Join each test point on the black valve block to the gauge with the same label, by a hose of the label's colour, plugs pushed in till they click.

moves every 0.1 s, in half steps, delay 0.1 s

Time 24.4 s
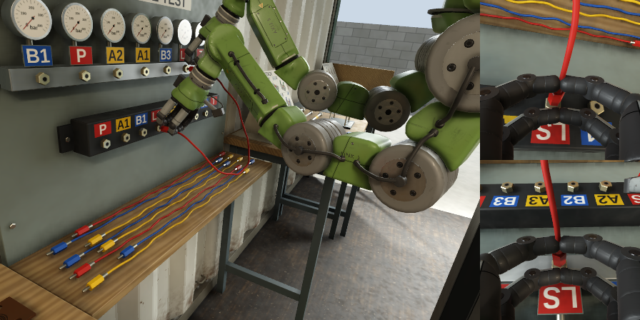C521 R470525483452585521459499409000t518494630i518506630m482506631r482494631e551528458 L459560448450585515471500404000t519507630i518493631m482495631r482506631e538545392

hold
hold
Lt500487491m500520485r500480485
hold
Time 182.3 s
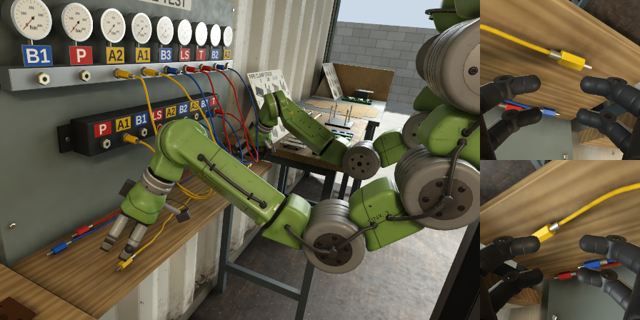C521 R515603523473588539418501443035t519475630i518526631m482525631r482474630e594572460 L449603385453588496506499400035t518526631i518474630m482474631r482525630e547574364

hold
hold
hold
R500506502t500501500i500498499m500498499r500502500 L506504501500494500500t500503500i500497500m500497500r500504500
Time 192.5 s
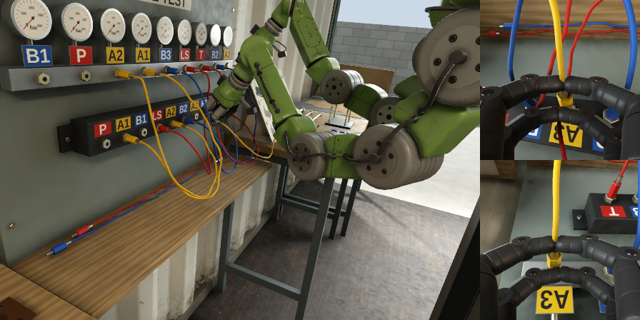C521 R504525536448583520463500407000t518490630i518503630m482505633r482495633e577527485 L485560485460580544443515419000t518510630i518496631m482494633r482505633e545553404

hold
hold
L501498496
R499498496500498498500 L500498498498500498500e493504511
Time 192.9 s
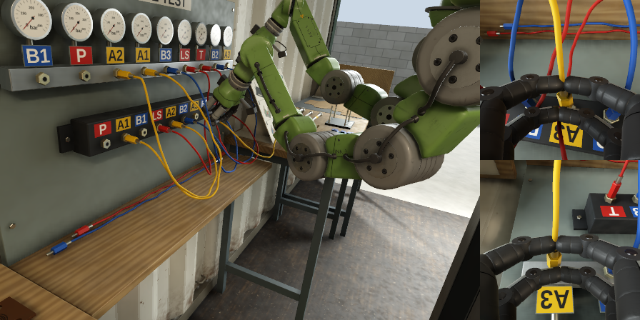C521 R504525536448583520463500407000t518490630i518503630m482505633r482495633e577527485 L486560485460580544443515419000t518510630i518496631m482494633r482505633e545553404

R495500497499496494500 L494500501493500493500e482490519
R490500499497496490500 L486502504492500489500
R488498502 L485500506495500493500
R490500501 L486504504
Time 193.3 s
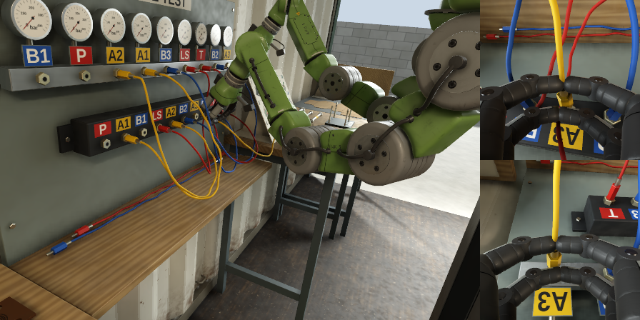C521 R503525537451585518465500406000t518490630i518503630m482505633r482495633e575524486 L484561486464584541444515419000t518510630i518496631m482494633r482505633e542551406

R492498501 L490498501
R494496501 L492496501
R494498501 L494498501
R494496501 L494498501
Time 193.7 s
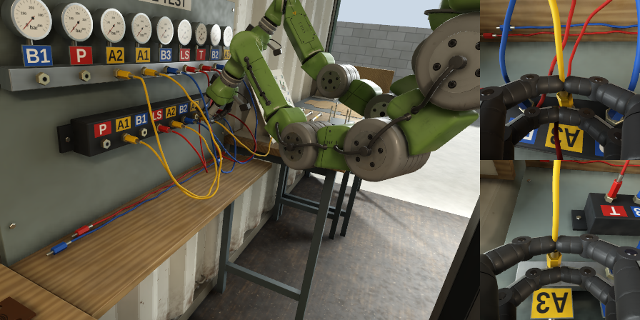C521 R501526537451586518465500406000t518490630i518503630m482505633r482495633e573523486 L481561488464584540444515419000t518510630i518496631m482494633r482505633e541549408

R494498501 L494498501
R494500501 L492498501
R490500501t500507496i500489493m500484489r500516490 L490498499500498500500
R488500502500502500500t500508495i500487492m500482488r500518488 L486498500500496500500
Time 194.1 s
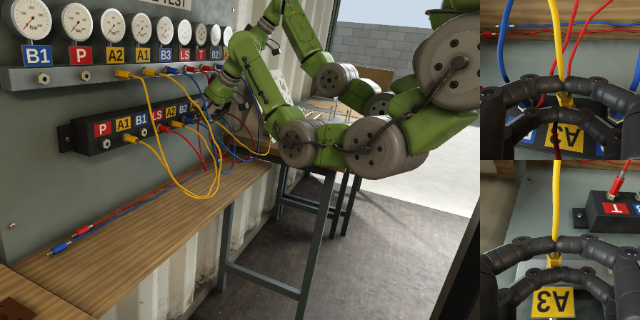C521 R500525538451586518465500406000t518490630i518503630m482505633r482495633e572523487 L480561488464584540444515419000t518510630i518495631m482494633r482505633e540548408

R486502504t500510494i500486490m500480486r500520486 L484500502500494500500
R486504504502502500500i500484489m500478484r500521485 L484502502500494500500
Rt500512492i500482487m500477482r500523483
R492500499t500513492i500481486m500476481r500524481
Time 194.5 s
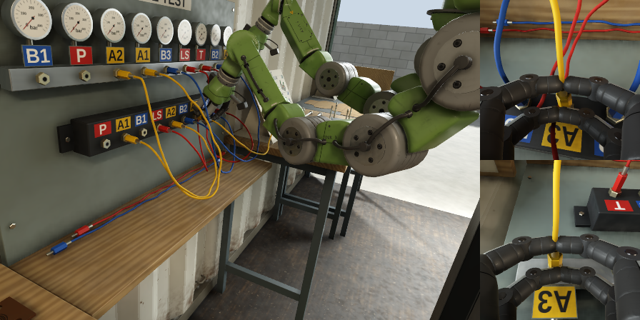C521 R498526539452585519464500407000t519491630i518503630m482505633r482495633e571522488 L479561488464585539447515417000t518510630i518495630m482494633r482505633e539547409

R492502499500500500500
hold
Rr500524482
hold
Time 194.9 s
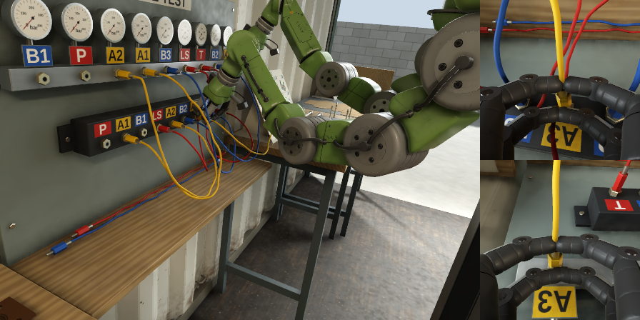C521 R498526539452585519463500407000t519491629i518503630m482505633r482495632e571522487 L479561488463585539447515417000t518510630i518495630m482494633r482505633e539547409

hold
R490500501500502500500t500518487i500474477m500469471r500531472 L488500500500494502500
R488500504500508500500 L484500500500486500500
R485502506500510500500i500474478 L480500501500484500500
R481504507500508500500 L474500502500484500500
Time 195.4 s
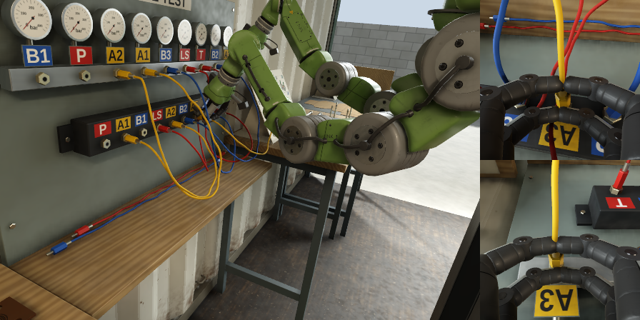C521 R498525539452585521460500408000t519492629i518503629m482505632r482496632e571522487 L479561488461585537452515414000t518510630i518495630m482494633r482505633e539547410

R475508507 L466502503500488500500
R467512511 L458506506i500507497m500512493r500489494
R465514513502500498500t500517489 L456508506t500495499i500508497m500513493r500488493
L461508507t500494498i500510495m500514491r500487492
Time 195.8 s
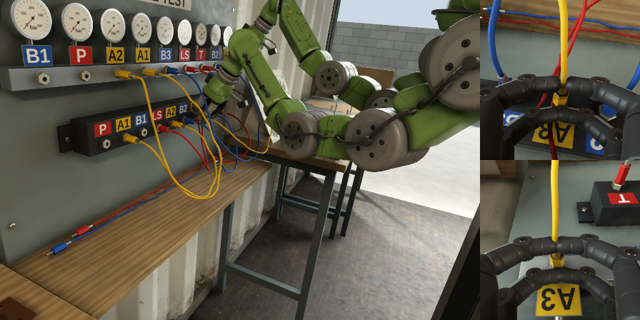C521 R497526540453585522457499410000t519492628i518504628m482505632r482496632e569522488 L476561488459585534457515411003t518512630i518492631m482494633r482505633e538545411

R475510509i500474480 Lt500493497i500512494m500514491r500486491
R475510509500500500500
Lt500492496i500513493m500516490r500484490
Li500514493
